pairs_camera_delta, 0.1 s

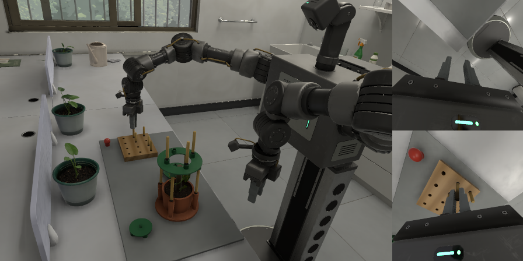R -299 -24 1356, -9 87 49, 29 -45 85, 9. L 164 176 784, -8 87 49, 60 -35 72, 30. Base. Camera 773, 8 -87 -49

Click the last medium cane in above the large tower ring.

R: position x=+1 y=-14 z=-9 grip=-9 | base forward=+0 left=+0 turn_left=+0.0
